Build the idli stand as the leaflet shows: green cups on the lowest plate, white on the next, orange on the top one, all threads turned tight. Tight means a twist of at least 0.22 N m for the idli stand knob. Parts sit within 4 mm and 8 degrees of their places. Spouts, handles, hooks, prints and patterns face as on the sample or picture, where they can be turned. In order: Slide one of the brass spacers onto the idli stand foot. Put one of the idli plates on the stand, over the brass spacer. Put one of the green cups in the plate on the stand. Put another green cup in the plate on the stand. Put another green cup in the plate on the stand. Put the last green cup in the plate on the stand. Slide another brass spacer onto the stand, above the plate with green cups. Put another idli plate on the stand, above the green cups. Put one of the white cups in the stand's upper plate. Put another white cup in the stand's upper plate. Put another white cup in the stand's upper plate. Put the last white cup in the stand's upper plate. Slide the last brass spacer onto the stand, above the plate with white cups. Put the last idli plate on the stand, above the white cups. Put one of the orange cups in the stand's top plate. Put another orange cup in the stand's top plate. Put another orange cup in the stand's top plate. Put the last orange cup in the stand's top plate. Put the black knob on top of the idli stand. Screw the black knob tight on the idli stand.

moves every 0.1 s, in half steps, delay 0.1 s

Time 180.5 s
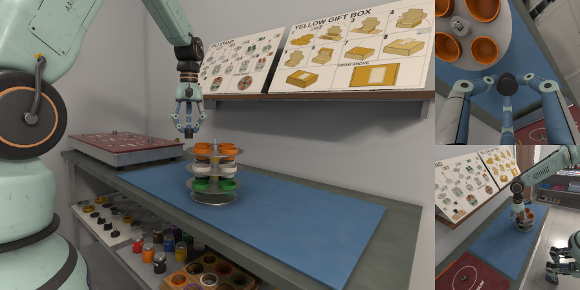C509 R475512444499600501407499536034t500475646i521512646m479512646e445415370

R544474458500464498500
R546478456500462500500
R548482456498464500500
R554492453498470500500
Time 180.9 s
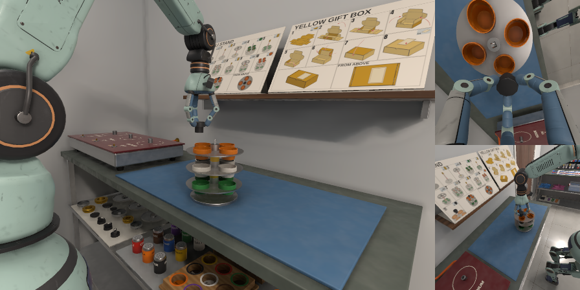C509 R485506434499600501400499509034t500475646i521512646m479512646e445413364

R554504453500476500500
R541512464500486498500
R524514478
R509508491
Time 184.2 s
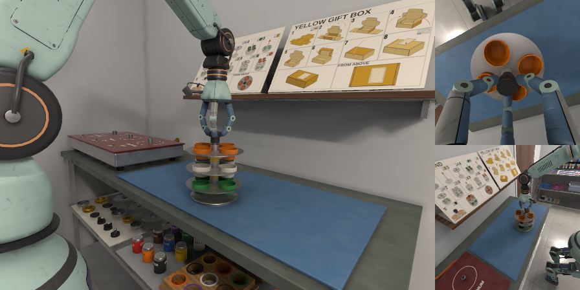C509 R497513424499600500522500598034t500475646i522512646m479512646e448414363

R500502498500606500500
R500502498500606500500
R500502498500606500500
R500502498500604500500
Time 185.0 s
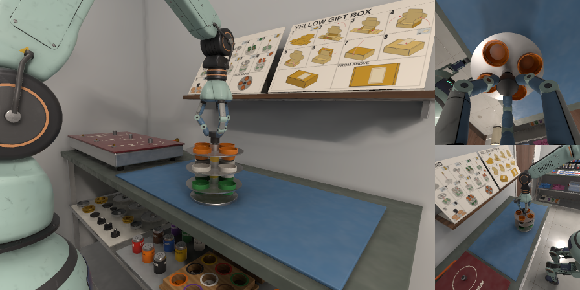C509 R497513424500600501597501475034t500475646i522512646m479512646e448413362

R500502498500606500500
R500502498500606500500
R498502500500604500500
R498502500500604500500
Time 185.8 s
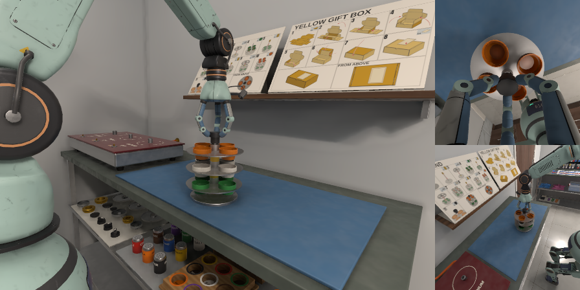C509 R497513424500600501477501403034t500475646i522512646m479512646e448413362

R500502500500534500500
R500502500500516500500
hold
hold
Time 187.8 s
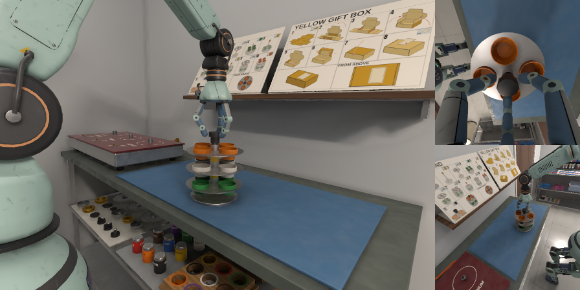C509 R497513424500600501597500526045t500470646i526515647m474515646e448413362

R500500500500394500500
R500500500500396500500
R500500500500394500500
R500500500500394500500
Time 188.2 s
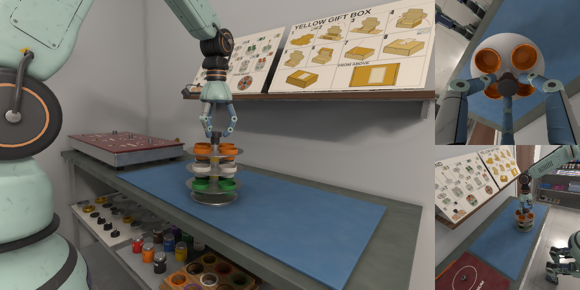C509 R497513424500600501548499588045t500470646i527515647m474515646e448413362

R500500500500394500500
R500500500500394500500
R500500500500396500500
R500500500500394500500
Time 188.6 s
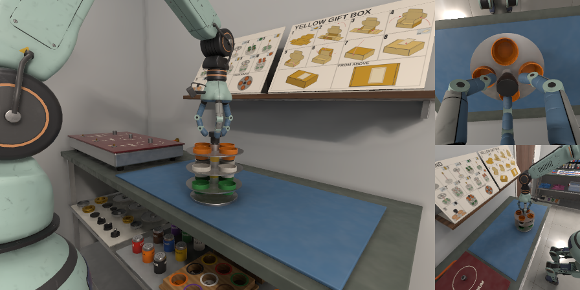C509 R497513424499600501471499596045t500470646i527515647m474515646e448413362

R500500500500394500500
R500500500500396498500
R500500500500394498500
R500500500500392500500
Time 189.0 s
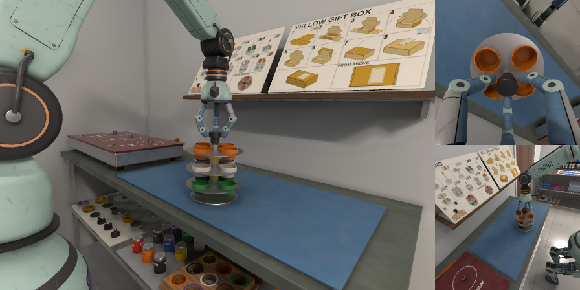C509 R497513424500600501411499545045t500470646i527515647m474515646e448413362

R500500500500394500500
R500500500500398500500
R500500500500410500500
R500500500500424500500
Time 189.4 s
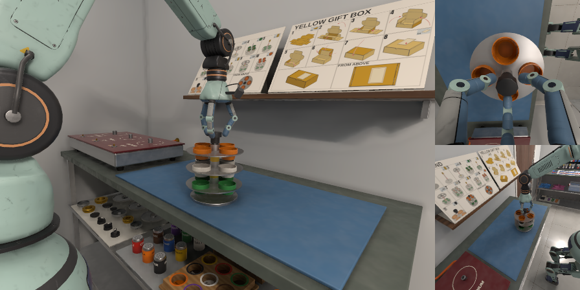C509 R496513424499600500405499469045t500470646i527515647m474515646e448413363

R500500500500444500500
R500500500500466500500
R500500500500484500500
hold
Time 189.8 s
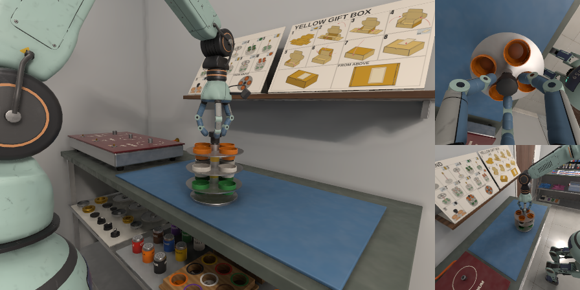C509 R497513424499600500423500437045t500470646i527515647m474515646e448413363

hold
Rt500504500i496498500m504498500
R500500500500502500500
R500502500500506500500t500504500i496498500m504498500
R500502500500510500500t500499500i496498500m504498500
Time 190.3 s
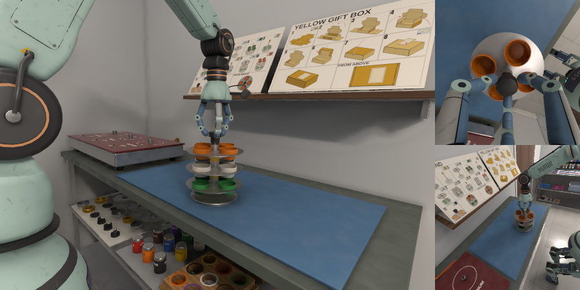C509 R497513424499600500423500437039t500472646i524514647m476514646e448413363

R500500500500520500500i496498500m503497500
R500500500500534500500t500502499i497499499m502498499
R500500500502556500500t500507498i492496496m507495497
R500500502502576498500t500509498i490495496m509494496
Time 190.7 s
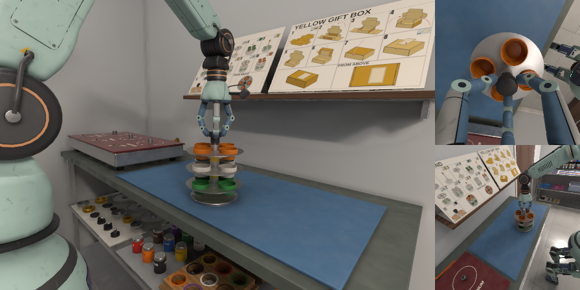C509 R496513423499600500414499449037t500472646i522512647m478513647e448413363

R500500502500588500500
R500500502500596500500t500507498i490495496m509493496
R502500502500602500500m508493496
R500500500500602500500t500508497i488494495m509492495
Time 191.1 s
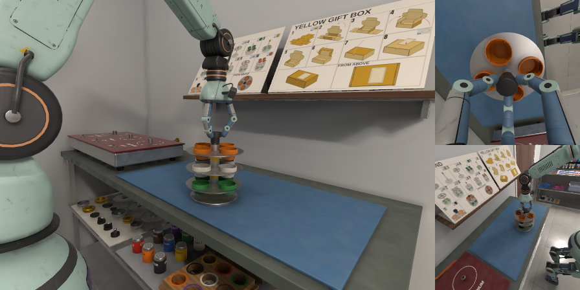C509 R497513424500600501401500512034t500474646i522512646m480514646e448413362

R502500500500602500500t500509496i487494494m511491494
R502500500500602500500t500510496i486493494
R502500500500600502500
R502500500500600502500
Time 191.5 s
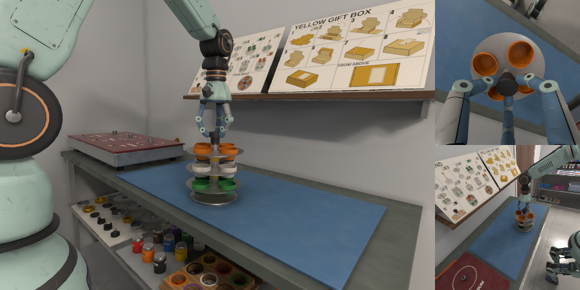C509 R497514424501600501437500578034t500475646i521512646m480514646e448413362

R502500500500600500500
R502500500500602500500
R502500500500602500500
R502500500500602500500
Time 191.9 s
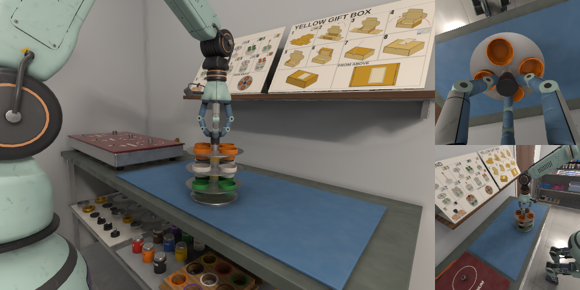C509 R497514424500600501508499600034t500475646i521512646m480514646e448414363

R502500498500600500500
R502500498500600500500
R500500498500600500500
R500500498500600500500
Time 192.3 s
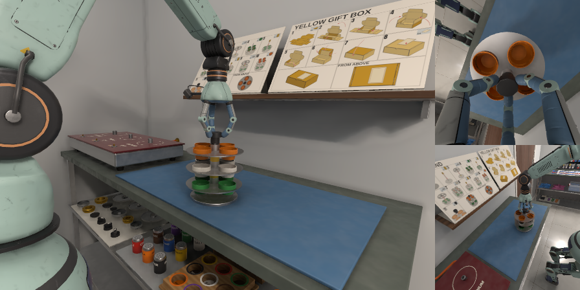C509 R497514424500600500576500565034t500474646i522512646m480514646e448414363

R500500498500602500500
R500500498500602500500i486494494
R500500498500602500500
R500500498500602500500
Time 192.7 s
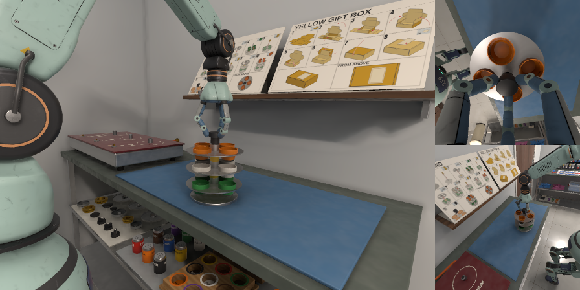C509 R497514424499600500600501496034t500474646i521512646m480514646e448414363

R500500498500602500500
R500500498500600500500
R498500498500602500500
R498500500500600500500
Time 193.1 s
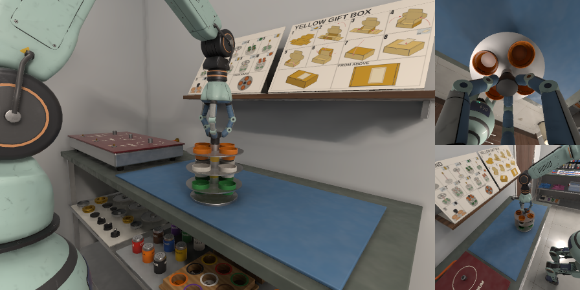C509 R497514423499600501568501427034t500474646i521512646m480513646e448414363

R498500500500600500500
R498500500500600500500
R498500500500590500500
R500500500500574500500
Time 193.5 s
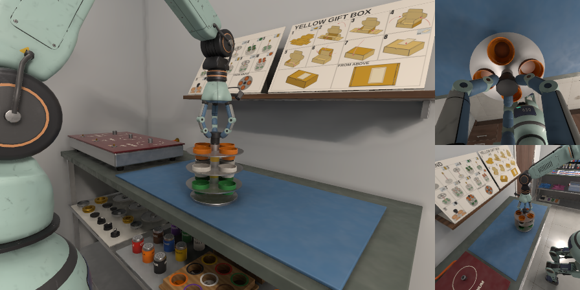C509 R497514423500600501498501400034t500474646i521512646m480513646e448413362

R500500500500554500500t500506498i490497497m507493497
R500500500500536500500
R500500500500518500500
hold
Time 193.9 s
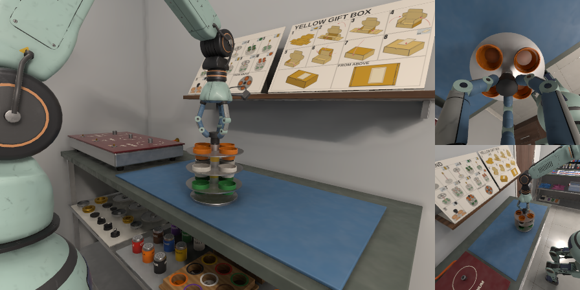C509 R497514423500600501456501410034t500474646i521512646m479513646e448413362

hold
R498500500498496500500t500505498i493497497m506495497
R498500500498488500500t500502499i498499499m502498499
R500500502500470500500t500499500i501501500m499501500
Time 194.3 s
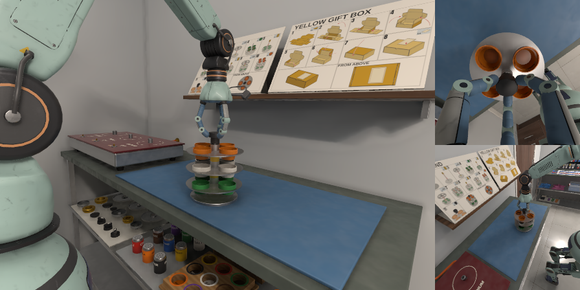C509 R497514423500600501456500410034t500474646i521512646m479513646e448413362

R500500502500450500500t500497500i503501500m497502500
R500500500500426500500t500497500i503501500
R500500500500406500500
R500500500500398500500i503501500m498501500
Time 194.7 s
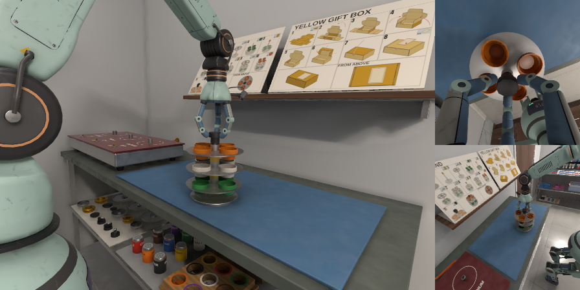C509 R497514424500600500492500400040t500471646i523514647m476514646e448413363

R500500502500394500500
R500500502500396500500
R500500500500394500500m499500500
R500500500500394500500
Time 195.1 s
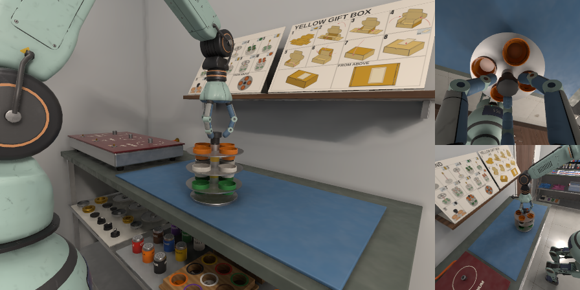C509 R497514424500600500565500424044t500470646i526515647m475515646e448414363

R500500500500394500500
R500500500500396500500
R500500500500394500500
R500500500500396500500
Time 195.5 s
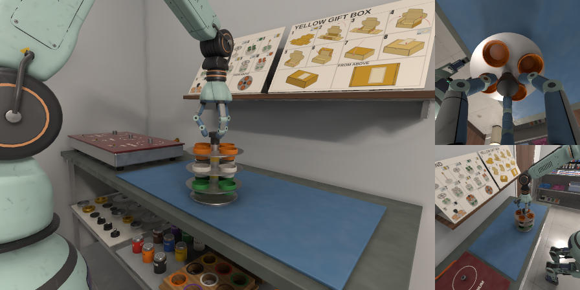C509 R497514424500600501600500495044t500470646i526515647m474515646e448413363

R500500500500394500500
R500500500500394500500
R500500500500396500500
R500500500500396500500
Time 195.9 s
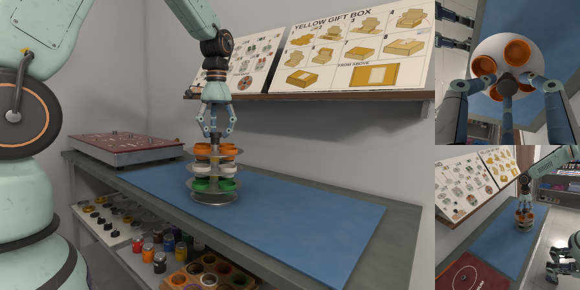C509 R497514424500600501573499569044t500470646i526515647m474515646e448413362

R500500500500394500500
R500500500500392500500
R500500500500394500500
R500500500500392500500
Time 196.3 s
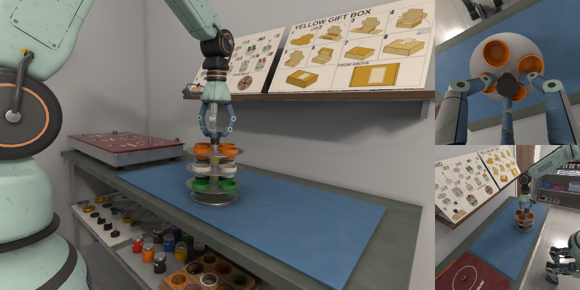C509 R497514424500600501502499600044t500470646i526515647m474515646e448413362

R500500500500392500500
R500500500500392498500
R500500500500396498500
R500498500500394500500
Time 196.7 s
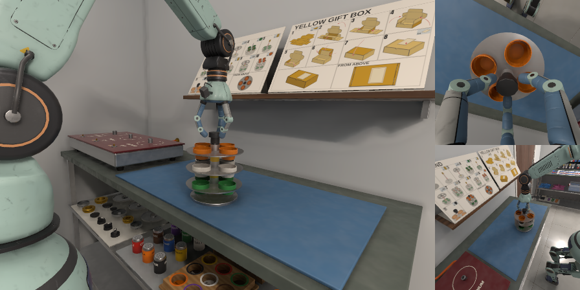C509 R497514424499600501429499570044t500470646i526515647m474515646e448413363

R500500500500394500500
R500500500500394500500
R500500500500396500500
R500500500500410500500
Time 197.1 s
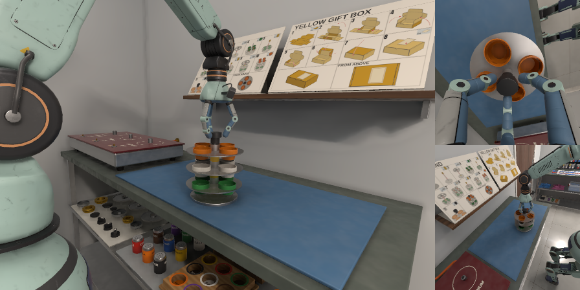C509 R497514424499600501400499497044t500470646i526515647m474515646e448414363

R500500500500424498500
R500500500500444498500
R500500500500466500500
R500500500500484500500
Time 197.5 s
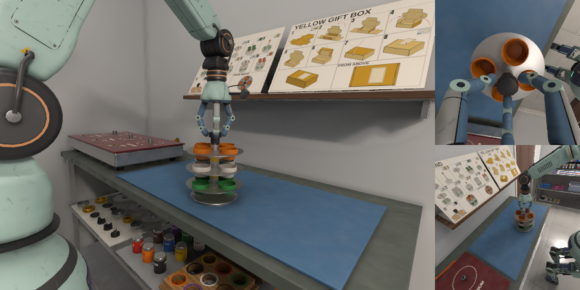C509 R497514424500600500418500443044t500470646i526515647m474515646e448414363

hold
hold
Rt500504500i496498500m504498500
R500500500500502502500
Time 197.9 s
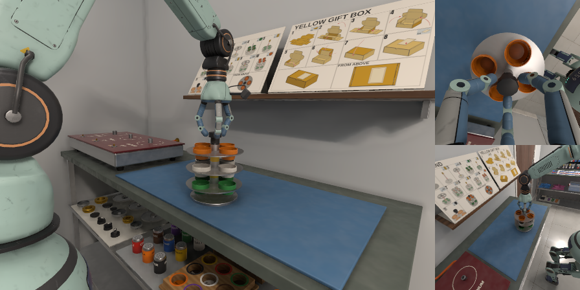C509 R497514424500600500423500437044t500470646i526515647m474515646e448413363

R500500500500506502500i496497500m504498500
R500500500500510500500t500499500i496497500m504498500
R500500500500522500500i499500500m504498500
R500500500500536500500t500502500i496498499m503498499
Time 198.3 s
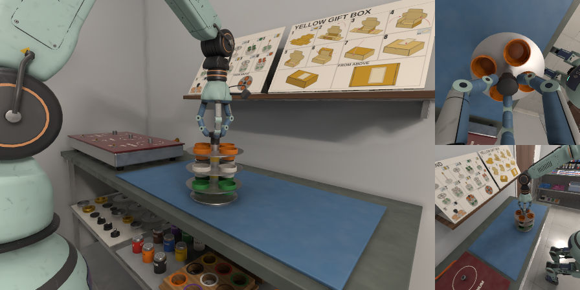C509 R497513424499600500420500440037t500473646i523513647m478513647e448414363

R500500500500554500500t500507498i491496496m507495496
R500500500500574500500t500508497i489494495m509493495
R502500502500594500500i490495496
R502500502500604500500t500507498i490495496
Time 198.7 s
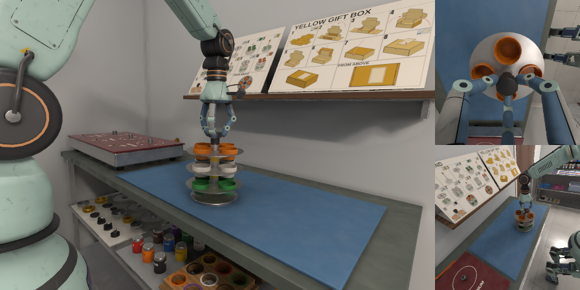C509 R496514424499600501403499477034t500474646i522512646m480513646e448413363

R502500500500608500500t500508497i488494495m510492495
R502500500500608500500t500509497i487493494m511491495
R502500500500610500500t500510497i486493494m512491494
R502500500500608500500
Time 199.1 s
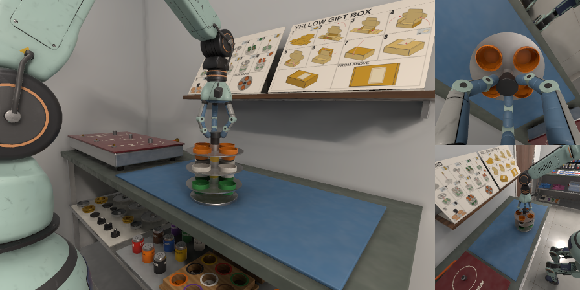C509 R497514424499600501416499554034t500474646i522512646m480514646e448414363

R502500498500610500500
R500500498500608500500
R500500498500610500500
R500500498500610500500
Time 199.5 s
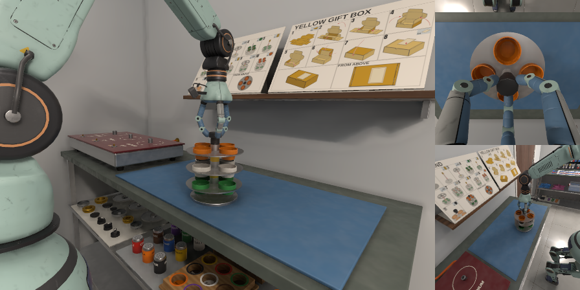C509 R497514424500600501482499598034t500475646i521512646m480514646e448413362

R500500498500610500500
R500500498500608500500
R500500498500612502500
R500500498500612502500
